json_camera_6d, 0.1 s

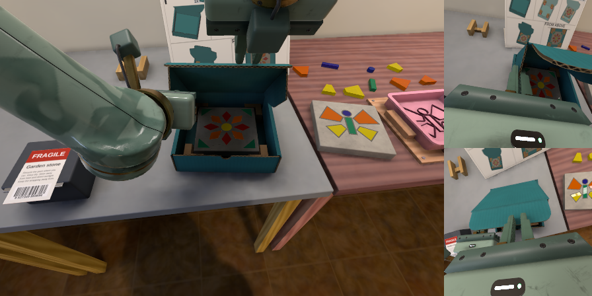R 37 -132 286, -3 8 100, 100 -2 4, 13. L -94 -99 392, 3 -41 91, 100 6 0, 2. Base. Head 0 52. Camera 409, 0 -61 -79
{"right": {"position": [0.037, -0.132, 0.286], "rotation": [-0.025, -0.996, 0.081, 0.999, -0.022, 0.036], "gripper": 0.013}, "left": {"position": [-0.094, -0.099, 0.392], "rotation": [0.055, -0.909, -0.414, 0.998, 0.061, -0.003], "gripper": 0.002}, "base": [0.000, 0.000, 0.000], "head": [0.002, 0.908]}

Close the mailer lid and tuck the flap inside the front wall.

{"right": {"position": [0.035, -0.120, 0.296], "rotation": [-0.038, -0.996, 0.082, 0.999, -0.035, 0.034], "gripper": 0.013}, "left": {"position": [-0.093, -0.099, 0.393], "rotation": [0.059, -0.908, -0.415, 0.998, 0.065, -0.002], "gripper": 0.001}, "base": [0.000, 0.000, 0.000], "head": [0.001, 0.908]}
